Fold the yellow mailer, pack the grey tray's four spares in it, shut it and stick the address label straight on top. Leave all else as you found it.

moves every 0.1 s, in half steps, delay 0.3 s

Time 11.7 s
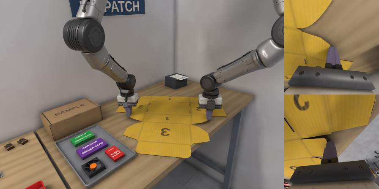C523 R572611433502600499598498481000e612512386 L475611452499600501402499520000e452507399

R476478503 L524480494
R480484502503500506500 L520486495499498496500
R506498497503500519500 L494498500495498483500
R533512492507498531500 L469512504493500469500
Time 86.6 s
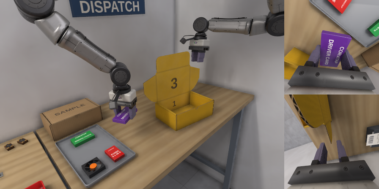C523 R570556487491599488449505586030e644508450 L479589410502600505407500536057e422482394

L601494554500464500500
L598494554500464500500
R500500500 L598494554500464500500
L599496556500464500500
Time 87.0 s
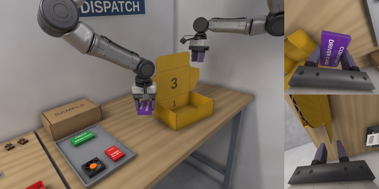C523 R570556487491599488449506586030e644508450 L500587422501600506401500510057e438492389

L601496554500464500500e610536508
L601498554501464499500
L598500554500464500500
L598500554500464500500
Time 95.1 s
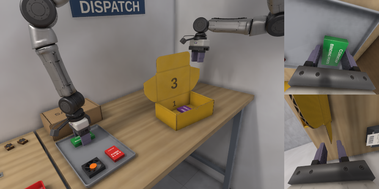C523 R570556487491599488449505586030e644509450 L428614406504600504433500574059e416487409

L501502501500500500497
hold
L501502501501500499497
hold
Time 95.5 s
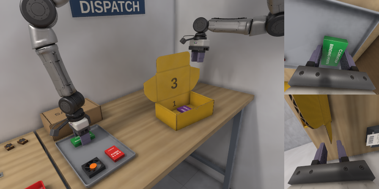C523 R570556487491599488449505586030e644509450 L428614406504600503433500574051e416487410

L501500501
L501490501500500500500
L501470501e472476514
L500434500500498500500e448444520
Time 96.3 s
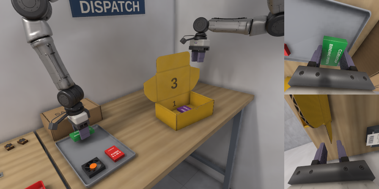C523 R570556487491599488449505586030e644509450 L428605406504600504432500573049e410481412

L607478519500454500500
L615492522500450500500
L615494522500448500500
L614494521500446500500e550544457
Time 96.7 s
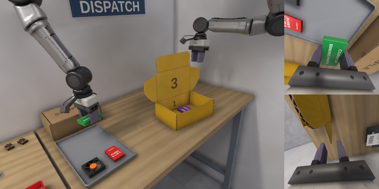C523 R570556487491599488449505586030e644508450 L442590409503600505417499555049e403471414

L614494521501446499500
L614494521501446499500
L612494519500446500500
L611494521500448500500
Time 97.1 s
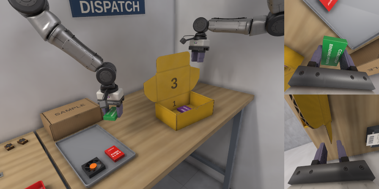C523 R570556487491599488449506586030e644508450 L466589413500600505402499520049e412479406

L612492522501450499500e594544452
L612492522501456499500e598544462
L610494529500462500500e603542471
L607496538500468500500e604542484
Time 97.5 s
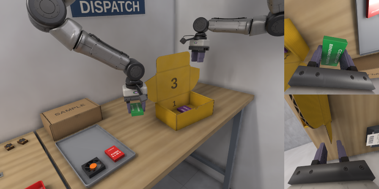C523 R570556487491599488449506586030e644508450 L490587418499600505402500480049e429489393

L603498547500472500500
L598498560500482500500
L593502567500490500500
L582518566500496500500
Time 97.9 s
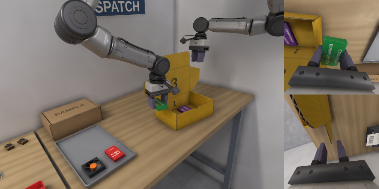C523 R570556487491599488449506586030e644508450 L513586425497600505411500455049e451498387

L568532560
L539526537e538526539
L514510512
L499500499
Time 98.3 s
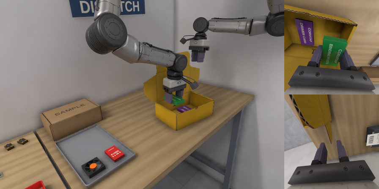C523 R570556487491599488449506586030e644509450 L532589438497600505414500448049e471507392

hold
hold
hold
L497540503
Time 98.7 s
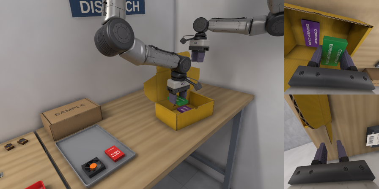C523 R570556487491599488449506586030e644508450 L536591441497600505414500448049e476510397

L495580507
L495598510
L497590508
L498566504e515518538
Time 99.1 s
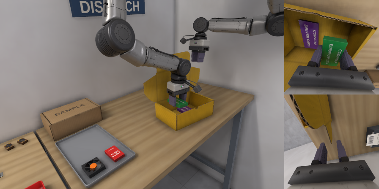C523 R570556487491599488449506586030e644508450 L535597441497600505414500449049e477511398

L499538501
L497516500
hold
L500502500
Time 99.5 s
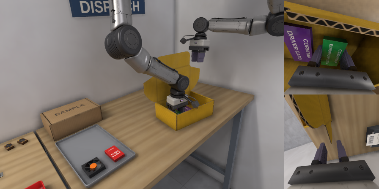C523 R570556487491599488449505586030e644508450 L535613443497600505414500448049e482516407

hold
L500502500500500500514
hold
hold
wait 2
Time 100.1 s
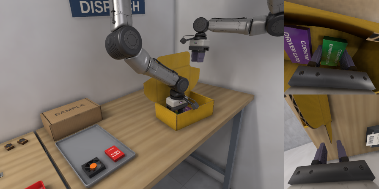C523 R570556487491599488449505586030e644508450 L534614443497600505414500448049e482516408

hold
hold
hold
L501494501
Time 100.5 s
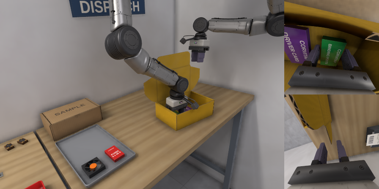C523 R570556487491599488449505586030e644508450 L534614443497600504414500449063e482516408

L504458499
L503418494
L499396484
L492398480e466470447
L476414465500498500500e454466447
L454436450500496500500e445458445
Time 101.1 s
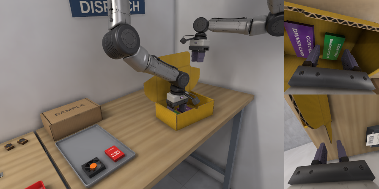C523 R570556487491599488449505586030e644508450 L535606443497600505414500448063e479514403

L434464436500494500500e436454447
L423488430501494501500e431450454
L417500430501494501500
L417500430500494500500
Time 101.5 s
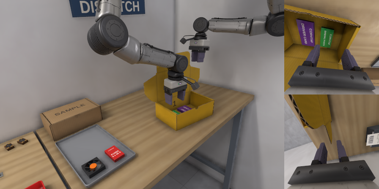C523 R570556487491599488449505586030e644508450 L530588436498600504415500447063e470507392

L418502431500494500500
L420504430499492501500
L420506430499492501500e446450479
L418508431500494500500e447450483
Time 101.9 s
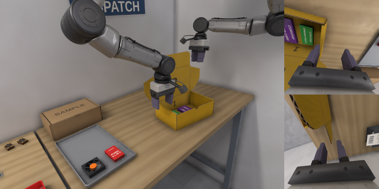C523 R570556487491599488449505586030e644508450 L513586421497600505418500443063e456496383

L418508431500494500500e454452485
L420510430500494500500e462452485
L420510430500494500500e469456487
L420510433500494500500e477458486
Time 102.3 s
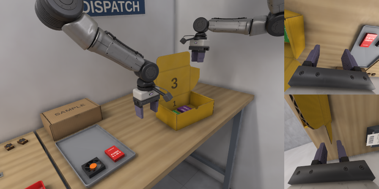C523 R570556487490599488449505586030e644508450 L496587406497600504421500439063e444485378

L420512433500494500500e482462486
L424518434500494500500e494474487
L444546451500494500500e514508495
L470570473e534540504
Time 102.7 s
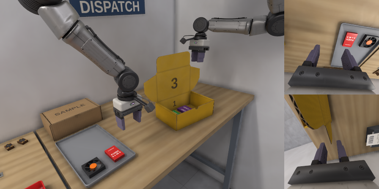C523 R570556487490599488449505586030e644508450 L479589391497600504424500436063e437475375

L490554492e528538507
L497520497e510516505
hold
hold
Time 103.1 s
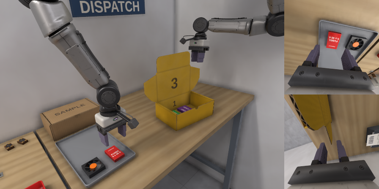C523 R570556487491599488449506586030e644508450 L467598381497600504426501433063e440476374

hold
hold
hold
L500500503
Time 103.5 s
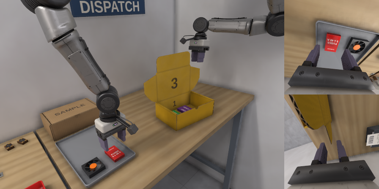C523 R570556487491599488449505586030e644508450 L466601381497600504426500433063e441478374

hold
hold
hold
L499534501500500500491
L497566503
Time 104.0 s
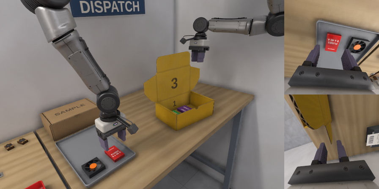C523 R570556487491599488449505586030e644508450 L466601381497600504426500433063e441478375

L501564504
L500540500
L497522497
L500514500
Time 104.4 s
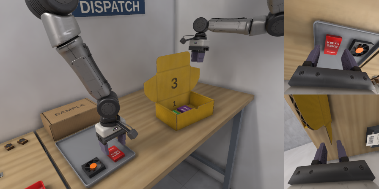C523 R570556487491599488449505586030e644508450 L466608381497600504426500433058e445483376

L501508501
hold
L500502500
hold
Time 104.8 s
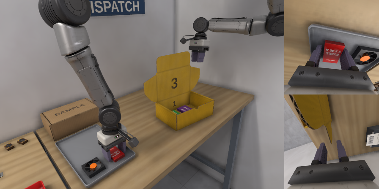C523 R570556487491599488449505586030e644508450 L466614381497600504426500433054e450488378

L500502500500500500497
L500502500501500501496
hold
L500502500500500500500
L500502500500500500497
hold
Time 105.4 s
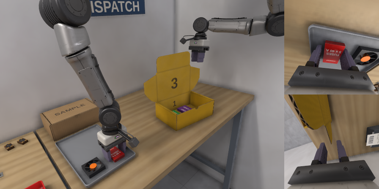C523 R570556487491599488449505586030e644508450 L466614381497600504426500433054e450488378

L501502501500500500497
hold
L501502501500500500497
hold
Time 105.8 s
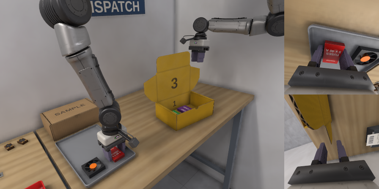C523 R570556487491599488449505586030e644508450 L466614381496600504426500433048e450488378

L500500500
L500488500
L499470501e473476494
L499434501e450450486
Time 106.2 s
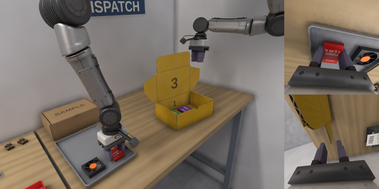C523 R570556487491599488449505586030e644508450 L466614381497600504426500433044e450488378

L503406503e440430479
L522402515500502500500e447434483
L545420535500504500500e466458493
L570450556500504500500e489494502
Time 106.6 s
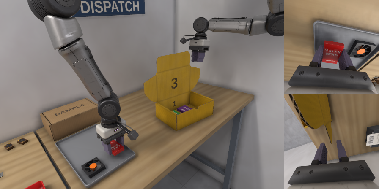C523 R570556487491599488449505586030e644508450 L466605382496600504426500433044e444483376

L583476565501504499500e511526509
L590490572503506500500e525542513
L589492571500506500500
L587492572500506500500
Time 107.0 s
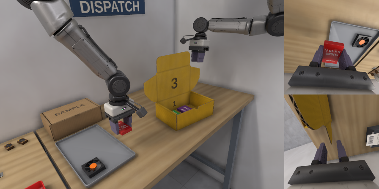C523 R570556487491599488449505586030e644508450 L476590389496600503424500434044e436474375

L587492572500506500500
L587492569500506500500
L587494569500506500500e556554522
L587494569500506500500e557554527
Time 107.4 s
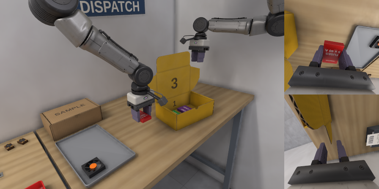C523 R570556487491599488449505586030e644508450 L495588405496600504422500438044e443483377

L587494572501506499500e564552528
L589494571e569550532
L589496571500504500500
L587498569500506500500
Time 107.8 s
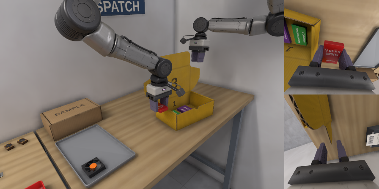C523 R570556487491599488449505586030e644508450 L514587419497600504419500441044e455495382

L586498568500506500500
L586498571500506500500
L586502571500506500500e575538559
L578520567
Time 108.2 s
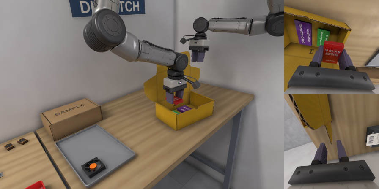C523 R570556487491599488449505586030e644508450 L533586434497600505417500444044e471505389

L564534561499504499500
L536526537
L513508515
hold
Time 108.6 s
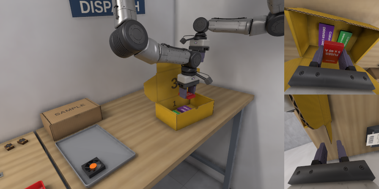C523 R570556487491599488449505586030e644508450 L550589449497600505415500447044e487513401

L499500499
hold
hold
hold
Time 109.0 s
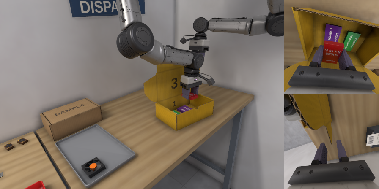C523 R570556487491599488449505586030e644508450 L553591452497600504414500448044e492515406

L499500499
hold
hold
hold
L500534503
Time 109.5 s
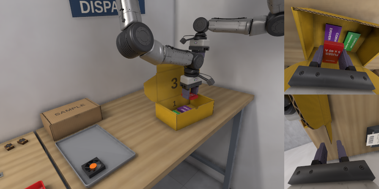C523 R570556487491599488449505586030e644508450 L553591452497600504414500448044e492515406

L497566506
L495580510
L497576508
L498558504
L500534503
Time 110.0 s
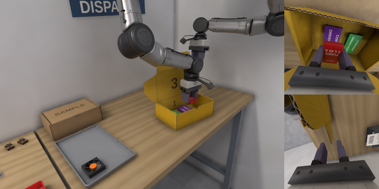C523 R570556487491599488449505586030e644508450 L553598452497600504414500448044e493516409

L500516500
hold
hold
L499502499501500501530
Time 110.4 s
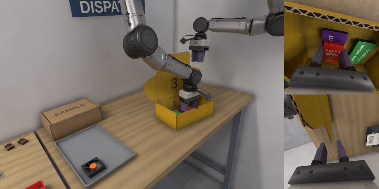C523 R570556487491599488449505586030e644508450 L552611454497600504414500448044e496518416

Le494502505
L500502500500500500500
hold
hold
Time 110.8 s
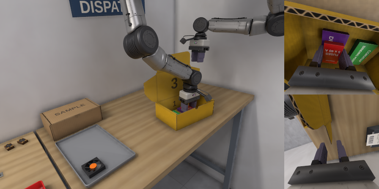C523 R570556487491599488449505586030e644508450 L552611454497600505414500448044e497518416

hold
hold
hold
hold
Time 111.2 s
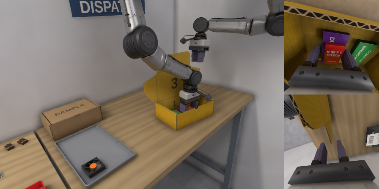C523 R570556487491599488449505586030e644508450 L552611454497600504414500448068e496518417

hold
L499492499
L500454494
L501414489
L497396479500502500500
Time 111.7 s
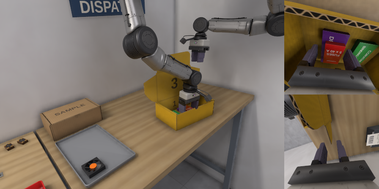C523 R570556487491599488449505586030e644508450 L552611454497600505414500448074e496518417

L484402471500506500500
L458432454500514500500e439482448
L434462439501522501500e414480456
L418486431501528501500
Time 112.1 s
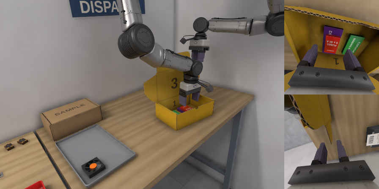C523 R570556487491599488449505586030e644508450 L552596451498600505414500449074e492515407

L416496428500532500500
L414502429500534500500
L414502429500534500500
L416502428499534501500
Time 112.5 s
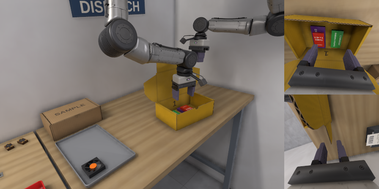C523 R570556487490599488449505586030e644508450 L540586440498600505408500461074e476511397

L417502430499532501500e407464496
L415504431500532500500
L414506429500534500500
L416506428500534500500
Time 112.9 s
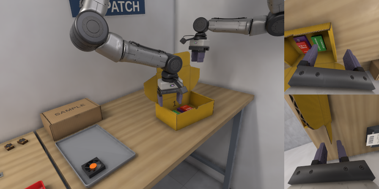C523 R570556487490599488449505586030e644508450 L522586425499600505401500486074e455504393

L415506431500532500500
L415506431500532500500
L415506431500532500500e443462514
L416506428500534500500
